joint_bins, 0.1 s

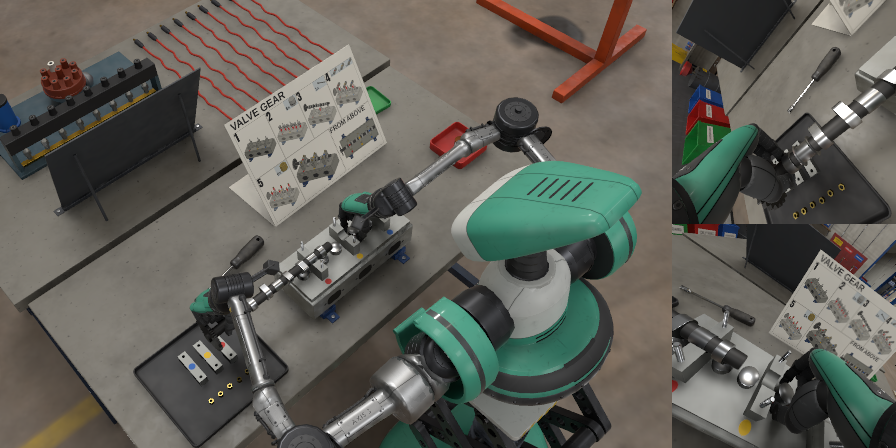R joints 104 22 -93 113 -123 82 -86, 459 68 112, -1 11 -99, 100 5 0, 14, tips 16 26 124, 15 65 125, 7 45 62, -10 43 56, -22 41 51. L joints 123 94 -105 114 77 -79 20, 438 444 132, -22 13 -97, -98 -4 21, 2, tips 15 -34 124, 16 -58 126, 7 -45 63, -10 -43 56, -22 -42 51. Torso joints 226. Base. Camera -263 698 1404, 47 -38 -80, -65 -76 -2

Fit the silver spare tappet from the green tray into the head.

128 128 128 129 128 129 129 1 128 128 128 128 128 128 128 128 128 128 128 128 128 128 128 128 128 128 128 128 128 128 0 128 128 128 128 128 128 128 128 128 128 128 128 128 128 128 128 128 128 128
